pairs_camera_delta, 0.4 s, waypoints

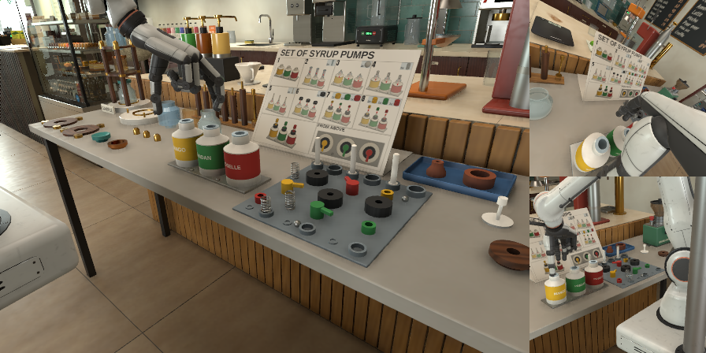R -193 -176 848, 7 90 44, 100 -9 3, 124, tips 22 -4 177, 33 141 179, 9 142 178, -14 57 93, -30 55 84. Base. Camera 338, -4 -91 -41

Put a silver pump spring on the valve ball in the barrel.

position x=+52 y=+5 z=-60 rotation rx=+2.9 ry=-8.7 rz=-10.5 grip=-36 thumb thumb_x=+0 thumb_y=+20 thumb_z=+0 index index_x=+0 index_y=-17 index_z=+0 middle middle_x=+0 middle_y=-20 middle_z=+0 ring ring_x=+0 ring_y=+0 ring_z=-1 little little_x=+1 little_y=+0 little_z=-1 | base forward=+0 left=+0 turn_left=+0.0
